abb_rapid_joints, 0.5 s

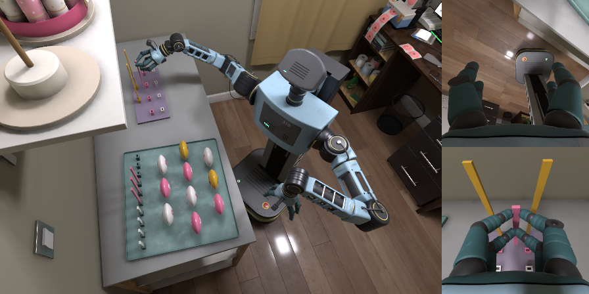R joints 132 134 -93 106 -107 60 -95, 325 -712 209, 80 -42 -43, -47 -88 -1, 6, tips 19 -10 131, 19 13 131, -19 6 130, -19 -5 130. L joints 82 65 -59 131 -77 109 -23, 345 222 140, 0 0 -100, 0 -100 0, 112, tips 19 66 131, 19 -66 131, -19 -66 131, -19 66 131. Torso joints 551. Base. Camera 791 285 1157, -38 -35 -86, -71 70 3
T_ROB_R: MoveAbsJ [132.5,133.6,-93.3,106.4,-107.0,59.7,-94.8], vmax, fine, tool0;
T_ROB_R: g_MoveTo 6.5;
T_ROB_R: Set_thumb [18.5,-10.1,130.7];
T_ROB_R: Set_index [18.6,12.6,130.7];
T_ROB_R: Set_middle [-18.6,5.6,130.0];
T_ROB_R: Set_ring [-18.6,-5.3,130.0];
T_ROB_L: MoveAbsJ [81.6,65.2,-59.5,131.0,-77.1,109.4,-22.8], vmax, fine, tool0;
T_ROB_L: g_MoveTo 111.7;
T_ROB_L: Set_thumb [18.6,66.1,131.0];
T_ROB_L: Set_index [18.6,-66.1,131.0];
T_ROB_L: Set_middle [-18.6,-66.1,131.0];
T_ROB_L: Set_ring [-18.6,66.1,131.0];
Set_torso [550.9];
Set_base [0.0,0.0,0.0];

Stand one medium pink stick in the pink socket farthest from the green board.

T_ROB_R: MoveAbsJ [134.2,128.4,-87.5,79.6,-95.4,61.8,-120.4], vmax, fine, tool0;
T_ROB_R: g_MoveTo 0.0;
T_ROB_R: Set_thumb [18.5,0.6,126.3];
T_ROB_R: Set_index [18.6,-4.9,122.8];
T_ROB_R: Set_middle [-18.6,-9.4,122.5];
T_ROB_R: Set_ring [-18.6,9.7,122.6];
Set_base [-0.1,-0.1,0.0];
